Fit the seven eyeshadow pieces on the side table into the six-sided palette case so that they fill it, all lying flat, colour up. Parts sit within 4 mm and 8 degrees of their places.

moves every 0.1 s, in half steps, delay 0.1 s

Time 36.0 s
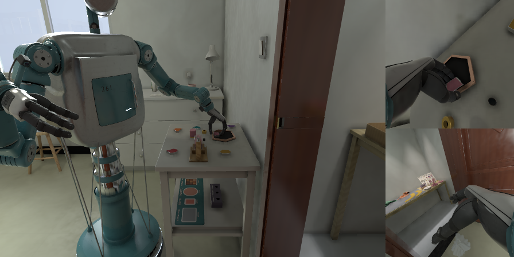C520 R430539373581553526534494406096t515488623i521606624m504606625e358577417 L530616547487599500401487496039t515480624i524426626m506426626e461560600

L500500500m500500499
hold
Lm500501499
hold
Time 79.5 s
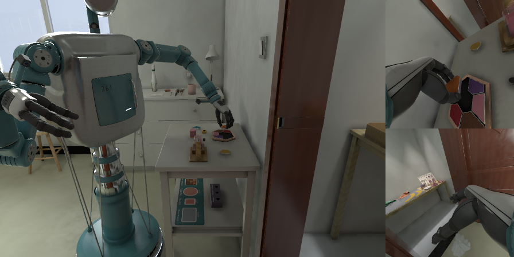C520 R430539373581553526534494406096t515488623i521606624m504606625e358576417 L541605540513599494438512578037t514483624i524431625m506431625e484517608

L513526481506508513500
L507528486506508513500
L502530490505506510500
L500526496504504506500
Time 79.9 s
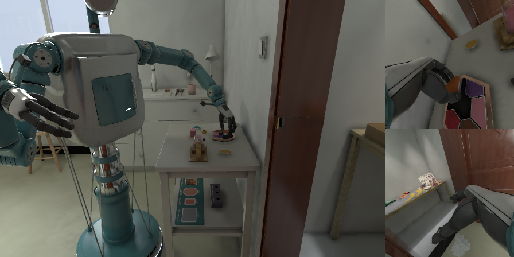C520 R430539373581553526534494406096t515488623i521606624m504606625e358576417 L543610537503600498442504581037t514483624i524431625m506431625e489522603

L499516497503502503500
L500506500
hold
hold
hold
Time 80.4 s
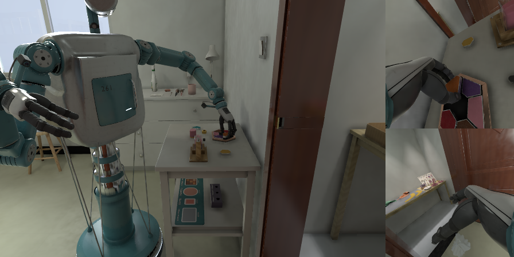C520 R430539373581553526534494406096t515488623i521606624m504606625e358576417 L543613537501600500443501582037t514483624i524431625m506431625e490524601

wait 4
L502500501501498503500
L502502501500498504500
L499508502492500499500
L497512503486500493500
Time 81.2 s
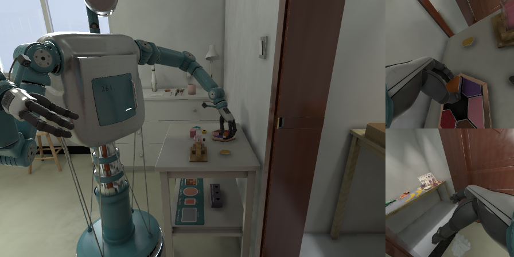C520 R430539373581553526534494406096t515488623i521606624m504606625e358576417 L543614537500600499442500582037t514483624i524431625m506431625e491525601

L496510505486500491500
L497506501490500492500
hold
hold
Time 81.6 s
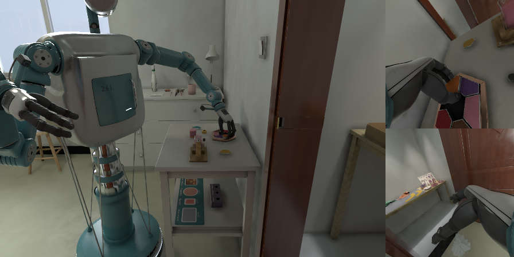C520 R430539373581553526534494406096t515488623i521606624m504606625e358576417 L543615537505599491443511581037t514483624i524431625m506431625e489525602

hold
Lt501489499i500506499m500504499
Lt500496500i500502500m500501500
Lt500501500i500499500m500499500
Lt500501500i500499500m500499500
Lt500502500i500498500m500498500
Lt500502500i500498500m500498500
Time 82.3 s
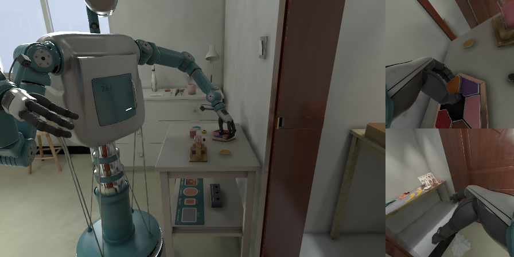C520 R430539373581553526534494406096t515488623i521606624m504606625e358576417 L543615537505599491443511581040t514485624i524430626m506429625e489525602

Lt500505500i500493500m500493500
Lt501502500i500493500
Lt501499500
hold
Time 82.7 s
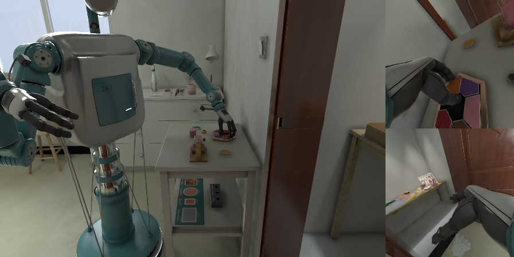C520 R430539373581553526534494406096t515488623i521606624m504606625e358576417 L543615537505599491443511581050t514488625i524424626m506423626e489525602

hold
hold
L502502501t500499500
L504502500501500498500
L506502496
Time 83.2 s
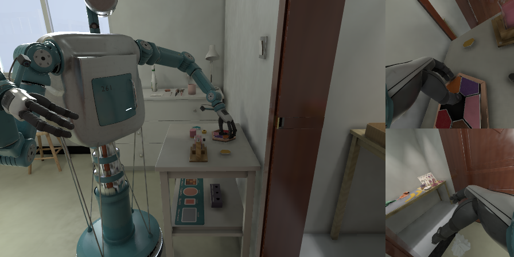C520 R430539373581553526534494406096t515488623i521606624m504606625e358576417 L543616537505599491443511581049t515486624i524422626m506422626e489525602

L505500491
L502500494
hold
L500500500
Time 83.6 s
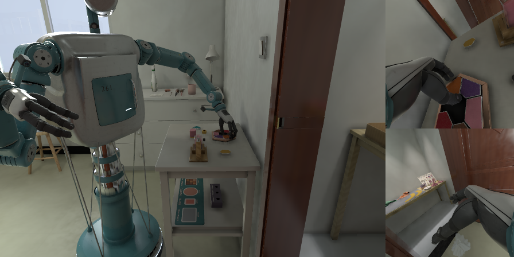C520 R430539373581553526534494406096t515488623i521606624m504606625e358576417 L544616536506599491443511581050t515486625i524422626m506422626e490526601

Lt501498500
hold
L500500500t501497500
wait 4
Lt501497500
hold
L500496500t501502500i500495500m500495500
L497486503501502498500
L493476508502506494500t501503500
L484472513505510491500t500503500
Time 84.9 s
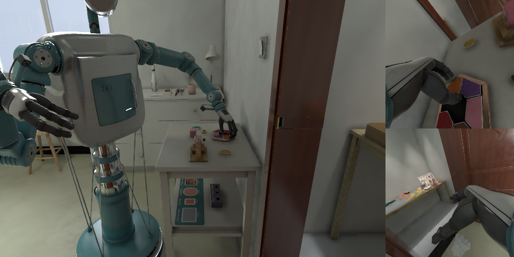C520 R430539373581553526534494406096t515488623i521606624m504606625e358577417 L543614536507599491444511582054t516487625i524418626m506418626e489524603

L477472521507516486500
L470474529511522483500
L463480536513526481500
L461484537513528483500
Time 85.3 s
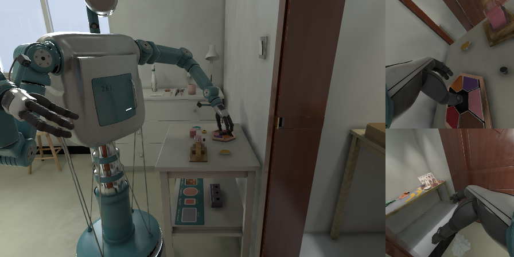C520 R430539373581553526534494406096t515488623i521606624m504606625e358577417 L539608542517598496456511589057t515489625i524417626m506417625e484517608

L460488541514530486500
L459490542515532488500
L459490542514534492500
L459492542513534494500
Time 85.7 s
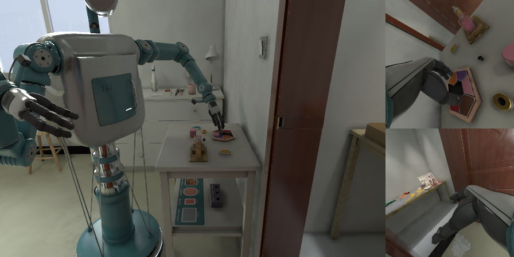C520 R430539373581553526534494406096t515488623i521606624m504606625e358577417 L531606550526597501474506596057t515489625i524417626m506417625e480511612

L459494542511534498500
L460498545513534500500
L460498545511534504500
L460500545512534509500
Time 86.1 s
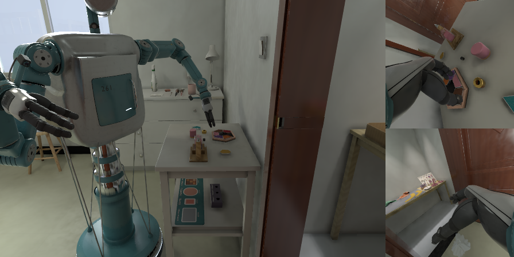C520 R430539373581553526534494406096t515488623i521606624m504606625e358577417 L523604559529596503498498600057t515489625i524417626m506417625e474507616

L462502546510534512500
L464504544507534515500
L465506543506532517500
L468508541504530518500
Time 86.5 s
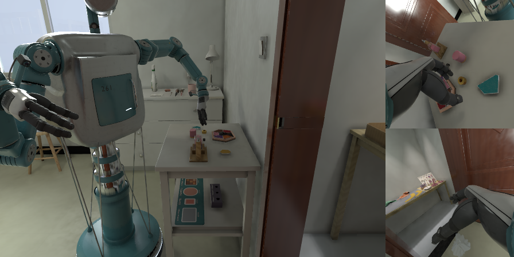C520 R430539373581553526534494406096t515488623i521606624m504606625e358577417 L514605569521598502526492596057t515489625i524417626m506417625e471505617

L468512540502528522500
L471516538500528523500
L475518533499524521500
L483518524499516515500
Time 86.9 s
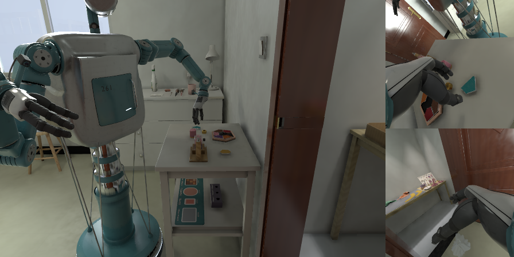C520 R430539373581553526534494406096t515488623i521606624m504606625e358576417 L507607576508600501544496590057t515489625i524417626m506417625e473507616

L489516513501510509500
L496512505500506504500
L499508502
hold
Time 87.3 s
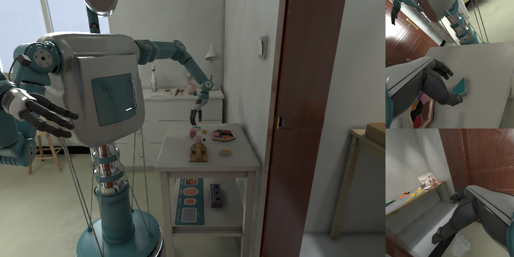C520 R430539373581553526534494406096t515488623i521606624m504606625e358576417 L504610580500600500552500585057t515489625i524417626m506417625e477510614

hold
hold
L498514499t500495500i500504500m500505500
L497530501
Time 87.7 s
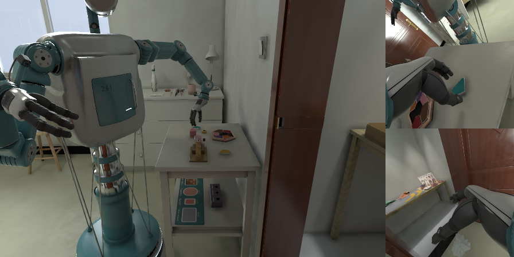C520 R430539373581553526534494406096t515488623i521606624m504606625e358576417 L504611580500600500552500585057t515489625i524417626m506417625e477510614

L497534501i500504500m500505500
L499528502t500496500i500506500m500505500
L500518500t500496500m500505500
L500510500t500496500i500506500m500505500
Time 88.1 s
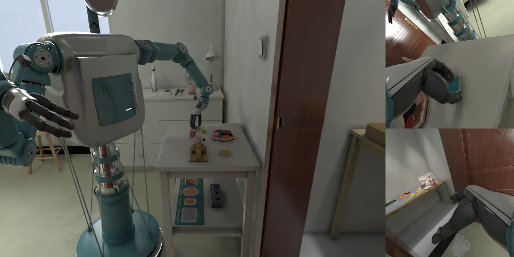C520 R430539373581553526534494406096t515488623i521606624m504606625e358576417 L504617580500600500552500585046t516484625i524423626m506424626e480513612

Lt499496500i500507500m500505500
Lt499495500i500507500m500505500
Lt500495500i500507500m500506500
Lt500495500i500507500m500506500
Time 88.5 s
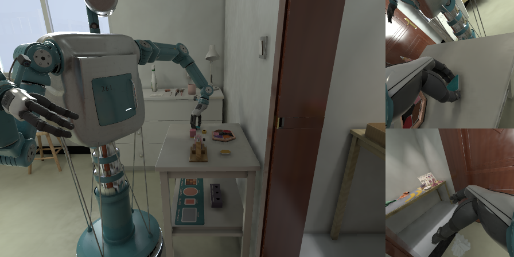C520 R430539373581553526534494406096t515488623i521606624m504606625e358576417 L504618580500600500552500585034t515479625i524431626m506430626e480514612

Lt500499500i500502500m500506500
Lm500506499
Lt500497499i499504499m500501499
Lt501491498i499507498m500501499
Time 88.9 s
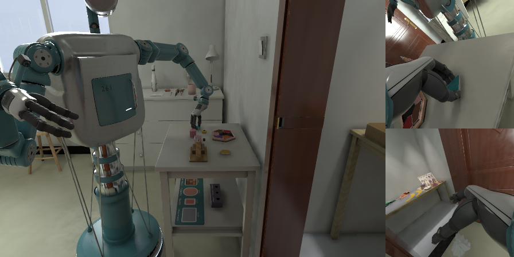C520 R430539373581553526534494406096t515488623i521606624m504606625e358576417 L504618580500600500552500585030t515479625i524433626m506436626e480514612

Lt501485497i499509498m500503498
Lt502483497i499510498m500506498
hold
hold
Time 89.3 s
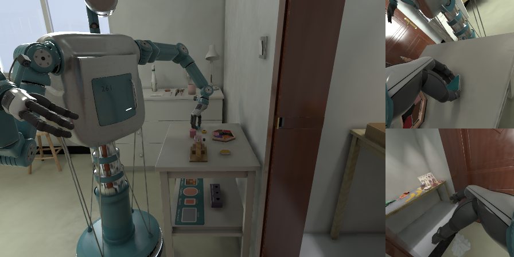C520 R430539373581553526534494406096t515488623i521606624m504606625e358577417 L504618580500600500552500585028t514477625i525434626m507435625e480514612

hold
L500494500500498500500
L503486499500496500500
L506478496500492500500
L512474491500486500500
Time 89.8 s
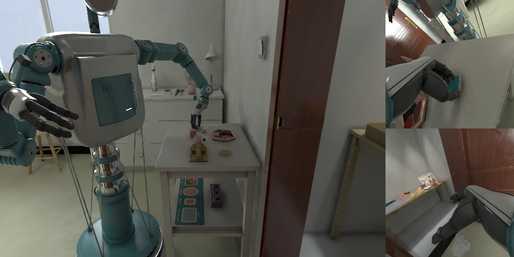C520 R430539373581553526534494406096t515488623i521606624m504606625e358577417 L504617580500600500551500586028t514477625i525434626m507435625e479513612

L518472485500476500500
L525472479500466500500
L527476478500462500500
L530480477500462500500
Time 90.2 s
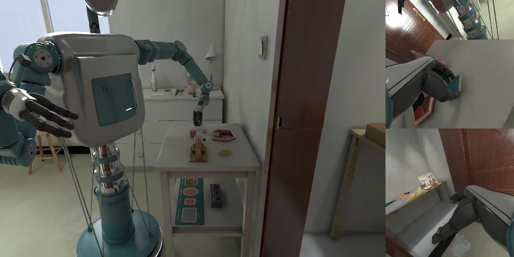C520 R430539373581553526534494406096t515488623i521606624m504606625e358577417 L508611577500600500537500593028t514477625i525434626m507435625e477510614

L529484479500462500500
L529488479500462500500
L527490478498462499500
L528492476498462499500
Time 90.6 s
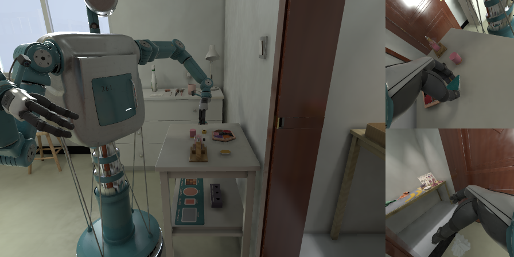C520 R430539373581553526534494406096t515488623i521606624m504606625e358577417 L514608572500600501510499600028t514477625i525434626m507435625e475508615

L528492476500462500500
L529492479500462500500
L527494478500462500500
L527496478500462500500
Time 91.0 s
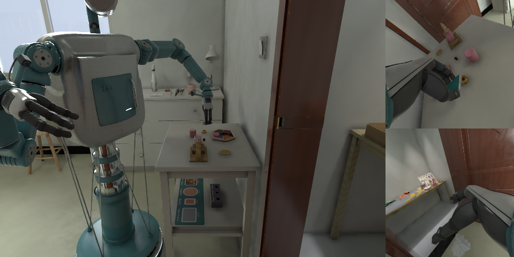C520 R430539373581553526534494406096t515488623i521606624m504606625e358577417 L520606568500600500482500598028t514477625i525434626m507435625e475507615

L528496476500462500500
L529498479501462498500
L529498479501464498500
L527498478500464500500
